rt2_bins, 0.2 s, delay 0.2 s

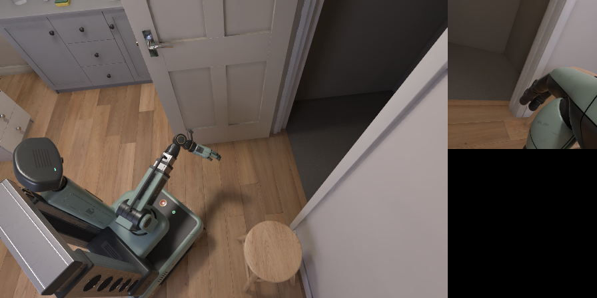R 586 -68 469, 31 -24 -92, 14 -94 30, 86, tips 15 -4 125, 24 97 126, 6 98 125, -10 40 66. Camera 100 -618 1764, 38 35 -86, 63 -78 -4

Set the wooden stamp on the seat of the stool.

0 123 102 103 135 123 104 26 128 128 128 128 128 128 128 128 128 128 128 128
